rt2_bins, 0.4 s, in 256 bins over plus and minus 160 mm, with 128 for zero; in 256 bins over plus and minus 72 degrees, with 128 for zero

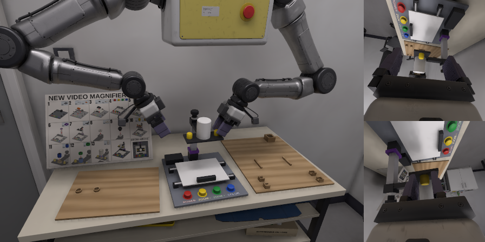R -23 -44 214, 2 49 -87, -100 2 -2, 31. L -20 176 255, 1 -49 -87, 100 -2 2, 94. Base. Camera -713 288 584, 88 -24 -41, -25 -97 1

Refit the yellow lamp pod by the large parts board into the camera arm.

0 128 124 134 128 128 128 169 128 128 128 128 128 128 1 128 128 128
